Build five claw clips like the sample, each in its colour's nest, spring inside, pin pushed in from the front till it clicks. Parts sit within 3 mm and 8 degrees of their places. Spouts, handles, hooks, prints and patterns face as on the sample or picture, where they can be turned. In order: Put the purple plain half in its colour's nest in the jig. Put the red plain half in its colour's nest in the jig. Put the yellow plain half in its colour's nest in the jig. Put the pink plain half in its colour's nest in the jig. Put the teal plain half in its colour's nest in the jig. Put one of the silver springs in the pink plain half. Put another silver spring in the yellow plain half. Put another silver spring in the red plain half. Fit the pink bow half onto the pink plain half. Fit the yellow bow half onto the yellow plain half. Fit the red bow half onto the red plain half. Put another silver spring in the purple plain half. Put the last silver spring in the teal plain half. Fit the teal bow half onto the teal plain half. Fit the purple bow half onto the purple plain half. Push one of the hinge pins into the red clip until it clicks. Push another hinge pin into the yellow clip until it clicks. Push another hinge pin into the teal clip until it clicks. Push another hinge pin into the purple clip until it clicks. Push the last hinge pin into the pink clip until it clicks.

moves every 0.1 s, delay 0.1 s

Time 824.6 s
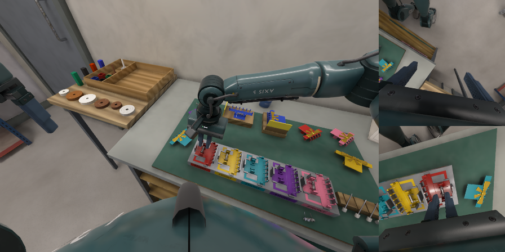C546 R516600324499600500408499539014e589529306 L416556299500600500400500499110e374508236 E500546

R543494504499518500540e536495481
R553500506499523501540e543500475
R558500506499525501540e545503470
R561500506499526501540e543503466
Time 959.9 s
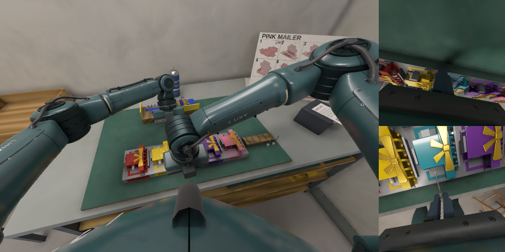C546 R502610301507599509597491524008e567530312 L485613336512585450597500524000e429560308 E500546

hold
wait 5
R500501502
R500501504501501500500
R500501506
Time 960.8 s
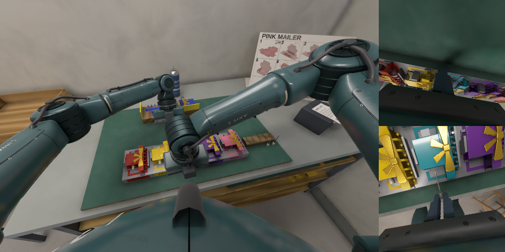C546 R502610301507599509597491524008e567530312 L485613336512585450597500524000e429560308 E500546

R499501506
R499501506
R499500506
R499500506
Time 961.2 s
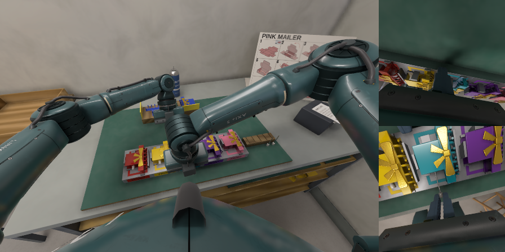C546 R502611304507599510597491523008e567531312 L485613336512585450597500524000e429560308 E500546

R498500506
R498500506
R498500506
R499501506
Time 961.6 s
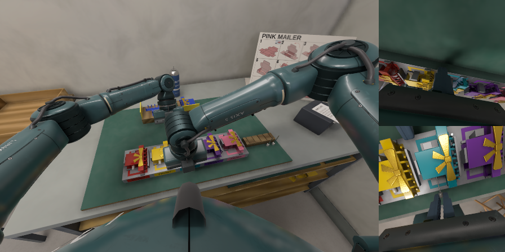C546 R501611306507599510597491523008e567531312 L485613336512585450597500524000e429560308 E500546

R499501505
hold
hold
R500500502
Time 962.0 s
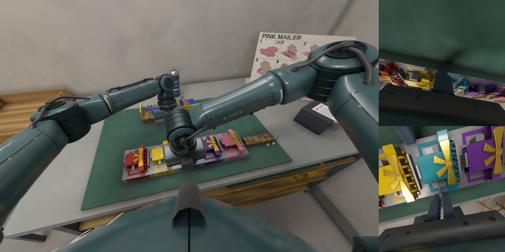C546 R501611307507599510597491523008e567531312 L485613336512585450597500524000e429560308 E500546

R499500506
R498500511
R497500511
R498501510
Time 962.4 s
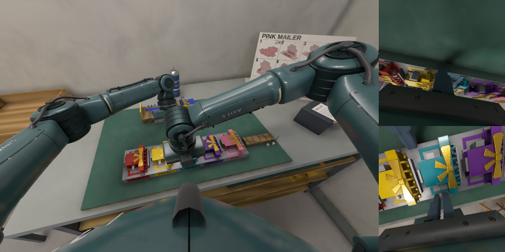C546 R500611310507599509597491523008e566531312 L485613336512586450597500524000e429560308 E500546

R498501511
R498501511
R498501510
R498501510
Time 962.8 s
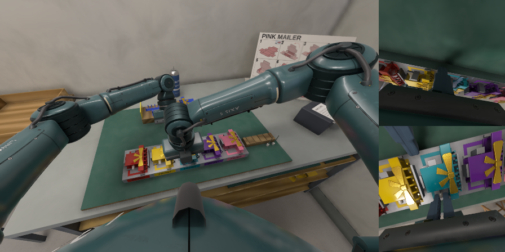C546 R499611312507599509597491523008e566532312 L485613336512586450597500524000e429560308 E500546

R498501510
R498501511
R497501511
R497501511
